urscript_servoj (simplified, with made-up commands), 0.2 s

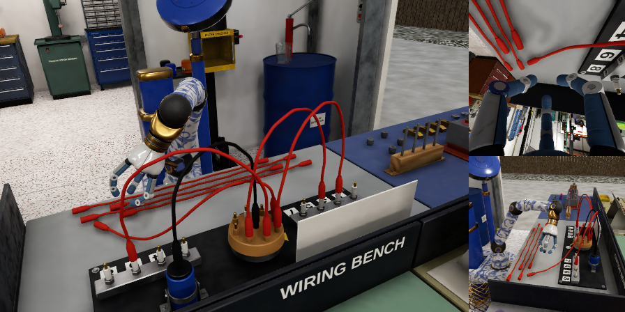R joints -23 24 -54 70 -15 88 2, 467 -235 126, -15 -55 -82, 88 -45 14, 37, tips 0 -27 146, 23 14 147, -23 13 146. Torso joints 267. Base. Camera 1258 -283 592, -82 36 -45, 42 91 -4
servoj([-0.4077, 0.4145, -0.9477, 1.2161, -0.2553, 1.5411, 0.0333])
rq_move(188)
set_thumb([0.000, -0.027, 0.146])
set_index([0.023, 0.014, 0.147])
set_middle([-0.023, 0.013, 0.146])
set_torso([0.267])
set_base([0.000, 0.000, 0.0000])

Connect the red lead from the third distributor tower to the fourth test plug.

servoj([-0.2505, 0.4873, -0.9448, 1.1277, -0.1426, 1.6054, 0.0492])
set_thumb([0.000, -0.027, 0.147])
set_index([0.023, 0.014, 0.146])
set_middle([-0.024, 0.013, 0.146])
set_base([0.000, 0.000, -0.0001])
